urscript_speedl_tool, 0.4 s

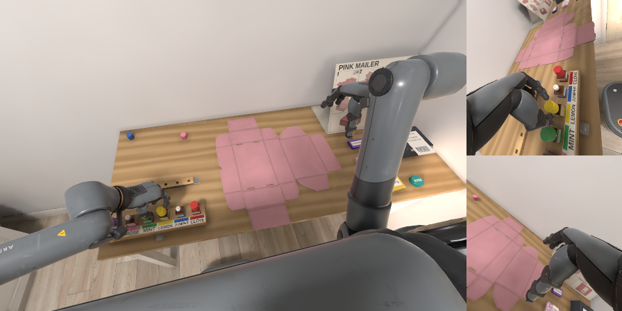R 291 391 387, 0 100 0, -21 0 98, 96, tips 17 -13 122, 29 106 123, 6 107 125, -18 107 121. L -241 605 204, -5 100 -8, -65 -9 -76, 18, tips 17 -22 124, 26 -70 125, 6 -44 75, -13 -40 67. Base. Camera 712, 0 83 55, 100 0 0

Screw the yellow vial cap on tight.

speedl(in_tool([0.000, 0.000, 0.000, 0.00, 0.00, 0.00]), a=5) # right
rq_move(0) # right
set_thumb([0.000, 0.000, 0.000]) # right
set_index([0.000, 0.000, 0.000]) # right
set_middle([0.000, 0.000, 0.000]) # right
set_ring([0.000, 0.000, 0.000]) # right
speedl(in_tool([0.002, 0.007, 0.001, 0.00, 0.17, -2.04]), a=5) # left
rq_move(206) # left
set_thumb([0.000, 0.000, 0.000]) # left
set_index([0.000, 0.000, 0.000]) # left
set_middle([0.000, 0.000, 0.000]) # left
set_ring([0.000, 0.000, 0.000]) # left
set_base([0.000, 0.000, 0.000])
